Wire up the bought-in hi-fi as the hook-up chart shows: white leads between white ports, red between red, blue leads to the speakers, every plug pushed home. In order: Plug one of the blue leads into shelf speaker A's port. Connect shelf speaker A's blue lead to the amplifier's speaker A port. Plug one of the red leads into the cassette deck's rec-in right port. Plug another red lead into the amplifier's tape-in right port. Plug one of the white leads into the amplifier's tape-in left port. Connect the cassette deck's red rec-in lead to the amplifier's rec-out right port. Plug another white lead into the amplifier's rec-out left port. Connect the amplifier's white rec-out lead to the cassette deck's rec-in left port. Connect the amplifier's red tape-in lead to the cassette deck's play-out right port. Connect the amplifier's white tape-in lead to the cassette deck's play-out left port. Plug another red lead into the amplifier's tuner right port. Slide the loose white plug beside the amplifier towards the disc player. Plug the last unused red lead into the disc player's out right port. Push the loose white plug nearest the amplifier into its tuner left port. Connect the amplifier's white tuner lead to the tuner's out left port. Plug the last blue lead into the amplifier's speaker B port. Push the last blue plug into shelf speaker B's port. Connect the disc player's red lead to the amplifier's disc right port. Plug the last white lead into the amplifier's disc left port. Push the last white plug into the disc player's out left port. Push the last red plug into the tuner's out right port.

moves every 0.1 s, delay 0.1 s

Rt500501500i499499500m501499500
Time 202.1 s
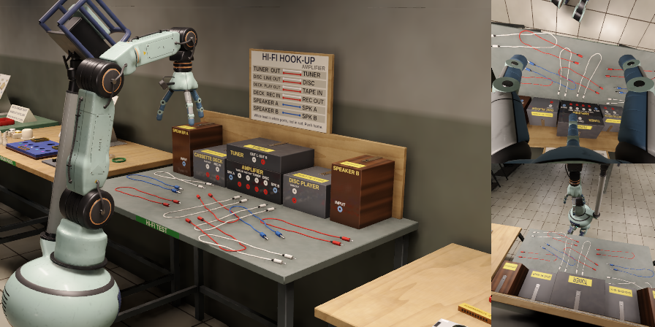C514 R448594765499600500463500593142t500418647i571541647m429541647e396553699

Ri496498501m504498501
Rt500520506i483490505m517490505
Rt500525507i483490505m517490505
Rt500525506i483490504m517490504
Rt500529501i483490502m517490502
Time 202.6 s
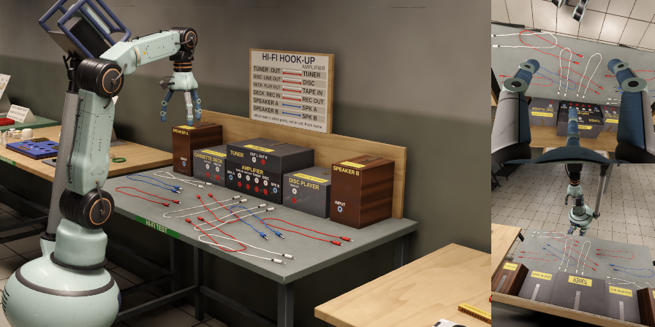C514 R448593765499600500463500593105t500442653i554531652m446531652e396553699

Rt500532497i483490501m517490501
Rt500532494i483490500m517490500
Rt500531490i483490499m517490499
Rt500529486i483490497m517490497
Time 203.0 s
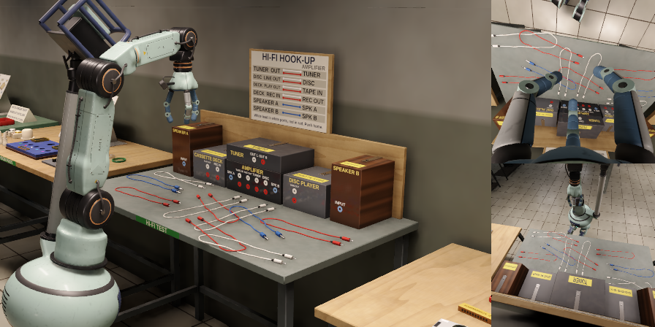C514 R448593765499600500463500593049t500481648i534519652m466519652e396553699

Rt500527484i485492497m515492497
Rt500524480i489494496m511494496
Rt500520480i493496496m507496496
Rt500517482
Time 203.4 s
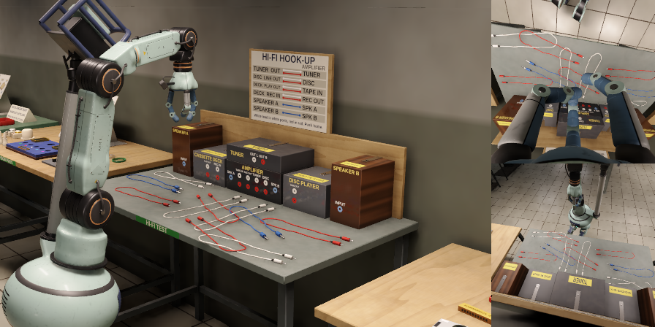C514 R448593765499600500463500593022t500514625i518511648m482511648e396553699

Rt500514480 B500501501
Rt500509485 B500504502
Rt500505491 B499508505
Rt500502494 B498511507
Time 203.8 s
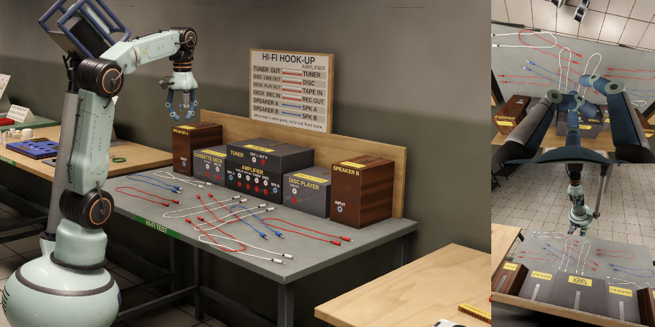C514 R447593766499600500463500593028t500527606i517510646m483510646e396553700

Rt500501495 B498515510
B498519512
Rt500500499 B498522514
B497525516
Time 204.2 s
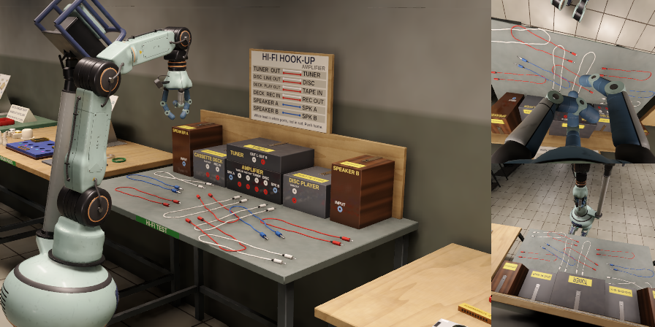C514 R441593775499600500459500591029t500529601i517510646m483510646e392553707

Rt500500501 B496528517
Rt500500501 B496531519
B496532521
B496534522
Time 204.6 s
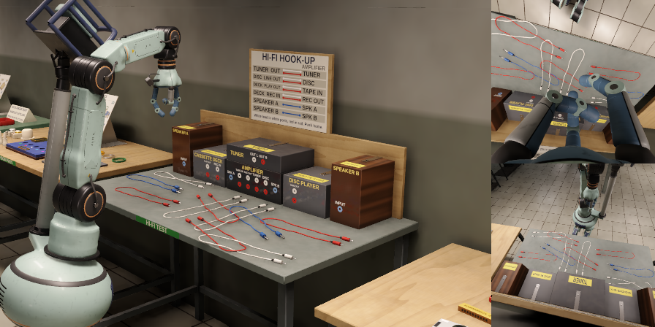C514 R429594790500600500454500589029t500529602i517510646m483510646e385553719

B496536523
B495537524
B495538524
B495539524
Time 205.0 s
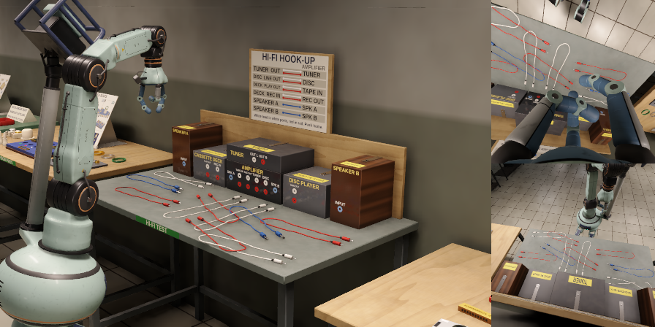C514 R415593806499600500448500585029t500528603i517510646m483510646e375553733

B495538524
B495537524
B496536523
B496536523
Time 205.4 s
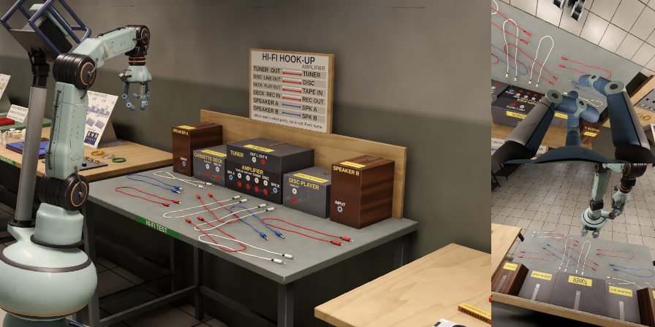C514 R399593822500600500442500581029t500529602i517510646m483510646e365553746

B496535522
B496532521
B496530519
B496527517
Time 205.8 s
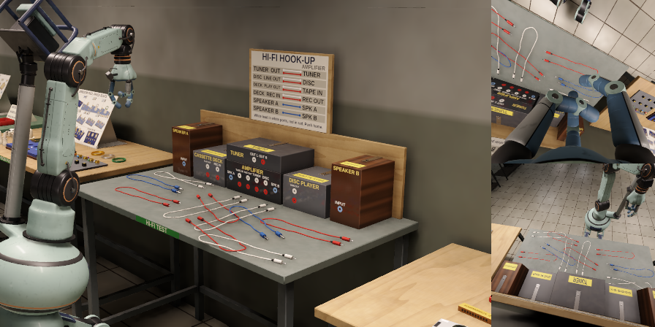C514 R384593835500600500437500577029t500528602i517510646m483510646e355553757

B497525516
B497522514
B498518512
B498515509
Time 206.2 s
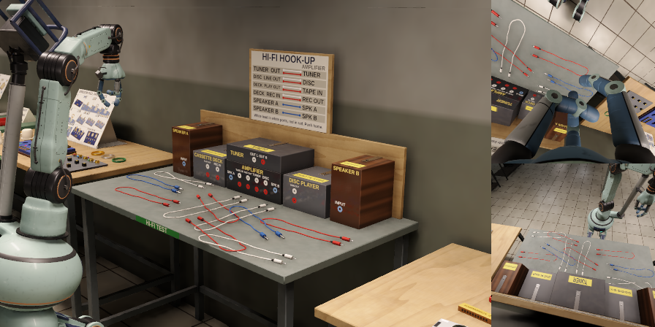C514 R373594843500600500433500575029t500528602i517510646m483510646e348553763

B499511507
B499508505
hold
hold
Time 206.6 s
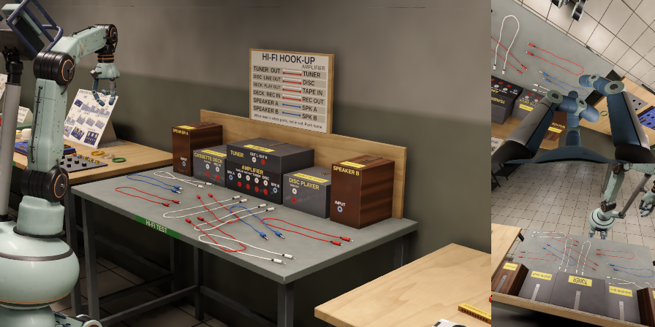C514 R369594846500600500432500574029t500529602i517510646m483510646e345553766

hold
hold
hold
hold
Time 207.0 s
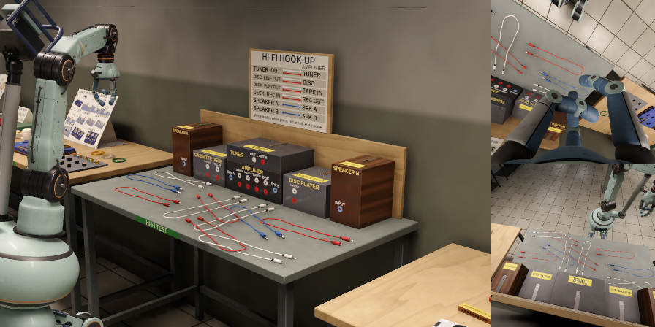C514 R369593846500600500432500574029t500528603i517510646m483510646e345553766

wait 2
R500502500
R500509500e501508500
R501517501e503518501
R501523501e504523501
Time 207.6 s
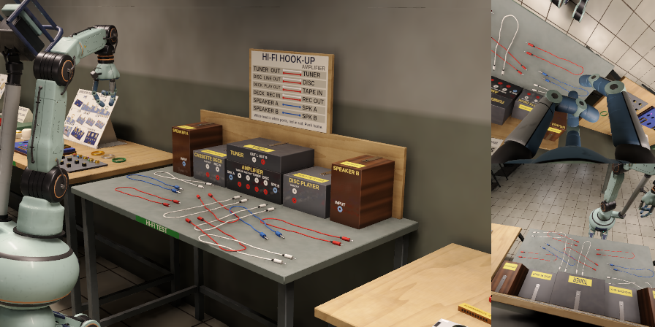C514 R369597846500600500432500574029t500529602i517510646m483510646e345557766

R501527500e504522499
R500524500e504522499
R500521500e505523500
R500520500e505523500
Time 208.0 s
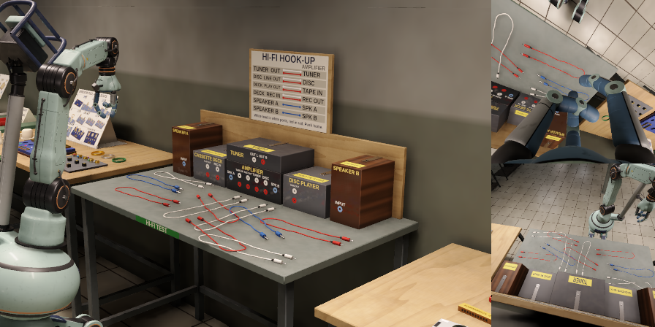C514 R369607846500600500432500574029t500529602i517510646m483510646e347567765

R500521500e505523499
R500520500e505523500
R499517499e505522499
R499513499e506521500
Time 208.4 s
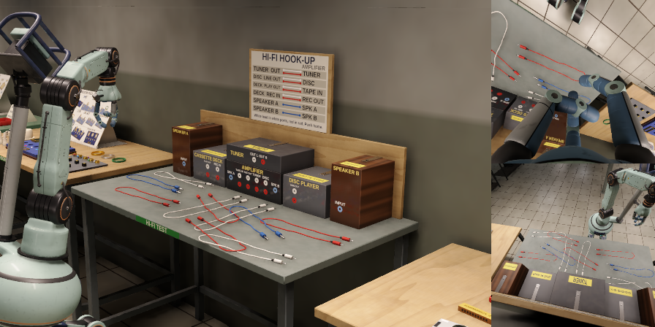C514 R369616846500600500432500574029t500528603i517510646m483510646e349577765

R499506499e504514500
hold
hold
hold
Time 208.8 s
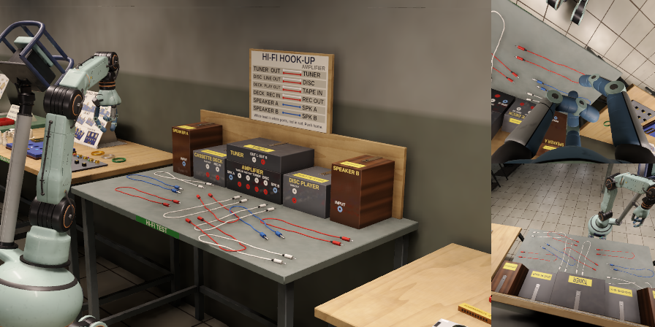C514 R369618846500600500432500574029t500529602i517510646m483510646e350580765

hold
R503505503499500499500
R507509507497500498500
R513516515495500496500
